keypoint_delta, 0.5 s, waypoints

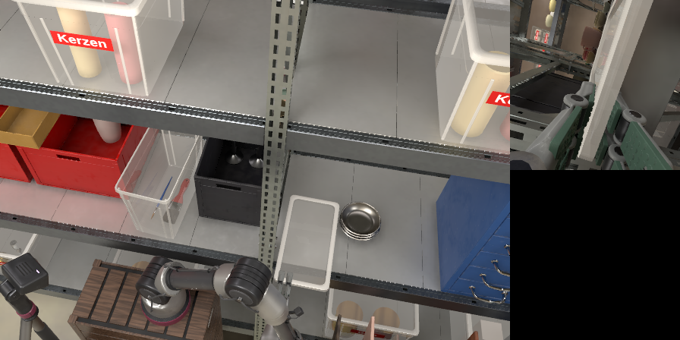R 142 1618 779, 20 0 98, 1 100 0, 13. Camera 1626, 2 78 62, 100 -2 0

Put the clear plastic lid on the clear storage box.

R528477500475512503475487503
